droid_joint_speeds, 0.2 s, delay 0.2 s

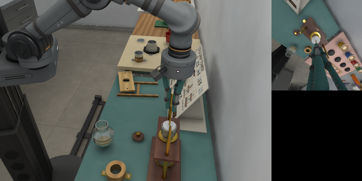R joints 66 -44 48 68 -22 77 -113, 550 -315 1057, -1 0 -100, 93 -36 -1, 13. Torso joints 876. Base. Camera 308 -861 1564, 16 78 -60, 98 -21 0

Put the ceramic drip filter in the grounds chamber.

[0.06, -0.08, 0.21, 0.09, 0.12, -0.37, 0.14, 0.94, 0.000, 0.000, 0.000, 0.00]
